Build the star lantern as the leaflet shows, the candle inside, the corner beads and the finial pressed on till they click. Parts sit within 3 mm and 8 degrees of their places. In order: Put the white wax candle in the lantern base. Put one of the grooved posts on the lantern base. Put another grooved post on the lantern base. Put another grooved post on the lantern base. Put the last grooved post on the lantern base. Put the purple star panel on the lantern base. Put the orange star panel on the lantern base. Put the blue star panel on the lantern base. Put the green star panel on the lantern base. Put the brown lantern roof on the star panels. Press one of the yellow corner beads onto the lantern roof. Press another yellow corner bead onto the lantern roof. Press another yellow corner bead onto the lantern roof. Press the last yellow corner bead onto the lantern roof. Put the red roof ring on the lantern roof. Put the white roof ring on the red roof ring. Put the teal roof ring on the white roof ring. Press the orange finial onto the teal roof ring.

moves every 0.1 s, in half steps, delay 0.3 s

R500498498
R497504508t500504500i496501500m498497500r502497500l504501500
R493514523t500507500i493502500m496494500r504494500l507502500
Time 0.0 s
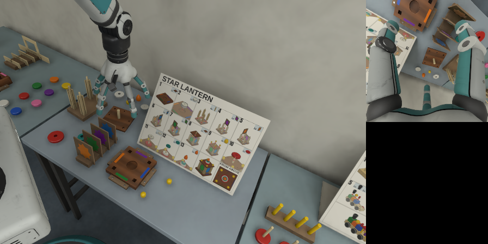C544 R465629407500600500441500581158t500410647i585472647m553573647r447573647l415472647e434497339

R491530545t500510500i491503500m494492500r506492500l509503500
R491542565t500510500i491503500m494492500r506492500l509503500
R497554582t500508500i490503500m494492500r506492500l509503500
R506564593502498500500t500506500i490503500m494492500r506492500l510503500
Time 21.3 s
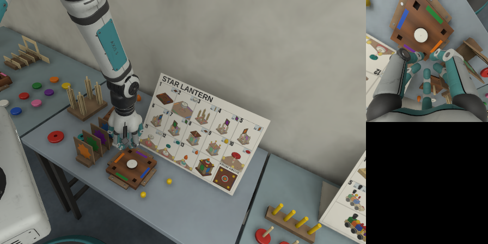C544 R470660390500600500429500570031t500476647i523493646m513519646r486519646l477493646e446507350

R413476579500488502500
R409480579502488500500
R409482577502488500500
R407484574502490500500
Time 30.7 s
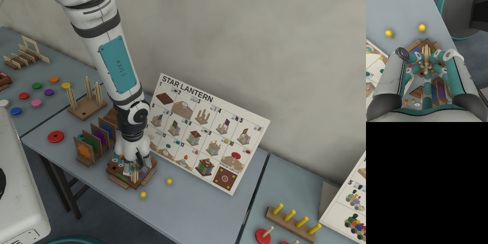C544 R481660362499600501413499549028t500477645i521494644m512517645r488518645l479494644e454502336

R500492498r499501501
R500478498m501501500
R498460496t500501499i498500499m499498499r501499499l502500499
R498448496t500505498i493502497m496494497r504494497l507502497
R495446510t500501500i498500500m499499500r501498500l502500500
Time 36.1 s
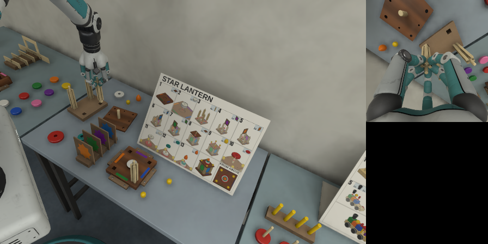C544 R431652455500600501417499556011t500484643i513497642m506511642r495511641l487497642e424526375

R578492392i461510460m482467464r516468467l539507461
R582496392498496500500
R584498396498496500500
R585500399500496498500
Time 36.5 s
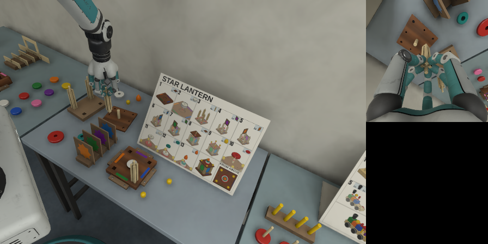C544 R446649435499600501416499554011t500484643i513497642m506511642r495511641l487497642e430515365

R586502397500496498500
R586504397500496500500t500530476r515468468l539507460
R586504397498496500500
R585506401498496500500
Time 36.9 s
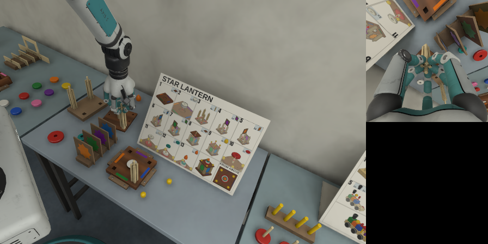C544 R462649416499600501415499552010t500484643i513497642m506510642r495511641l487497642e439508354

R576506410
R565508423
R544514444i461511459m483467465r514468469
R526518467
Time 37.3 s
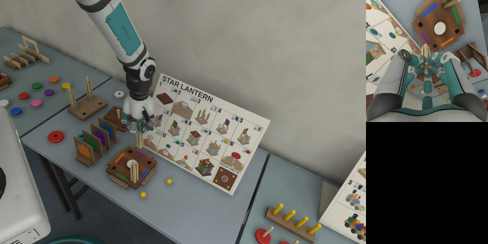C544 R484651392498600501413498549010t500484643i513497642m506510642r495511641l487497642e448505345

R510514485
hold
hold
hold
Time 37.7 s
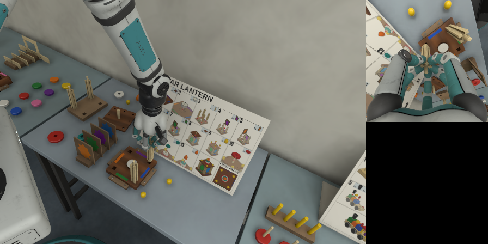C544 R492654381499600500413498549010t500484643i513497642m506510642r495511641l487497642e455505341

R500500498502500502500m484467465r513468470
R500504498502500504500
R498506498502500504500
R498506498
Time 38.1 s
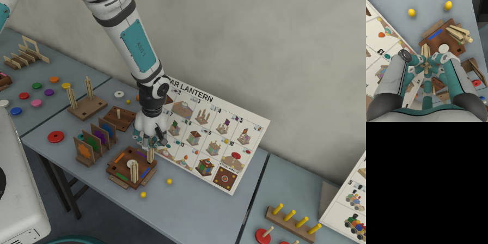C544 R492654381499600500413499549010t500484643i513497642m506510642r495511641l487497642e455506341

R500506498
R500506496t500530475i461511458m485467466r512468471l540506459
R500506496
R498506498l539506460
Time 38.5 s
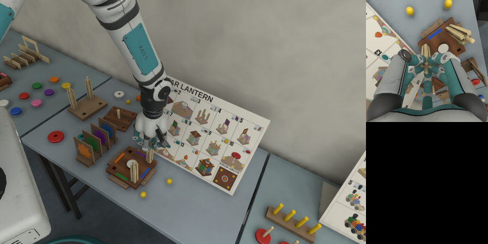C544 R492656382496600501413496549010t500484643i513497642m506510642r495511641l487497642e457507342

R500508498
R500508498
R500506496r511468471
R498504496
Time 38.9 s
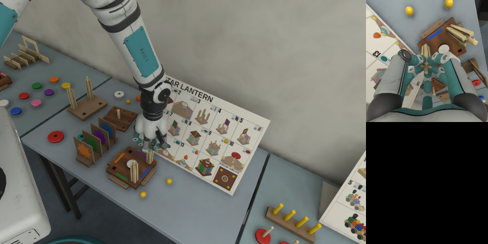C544 R492658382496600501413496549010t500484643i513497642m506510642r495510641l487497642e457508342

R498502496
Ri460511457m486467466r510468472
hold
R500498498
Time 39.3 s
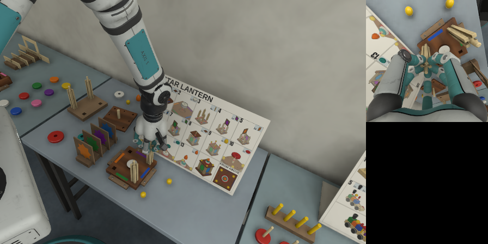C544 R492659381496600501413496549010t500484643i513497642m506510642r495510641l487497642e458509343

Rt500524482i467509470m486474475r511475479l532506472
Rt500509495i487504492m496490494r503491495l513502493
Rt500499500i500500501m500500501r500500501l501500500
Ri501500500m500501500r500501500l500500499
Rt500500499m500500499r500500499l500500499
Rt500500499i500500499m500500499r500500499l500500499
Rt500498499i502499499m501501499r499501499l498499499
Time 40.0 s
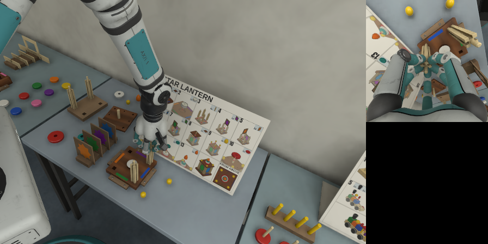C544 R492659382497600501413496549014t500481644i515496644m507511643r494512643l485496644e458509343

Rt500497500m501502500r499502500l498499500
Ri502499500l498499500
Rt500497501i504498501m503504501r497504501l496498501
Rt500497503i506497503m505506503r494506503l494497503
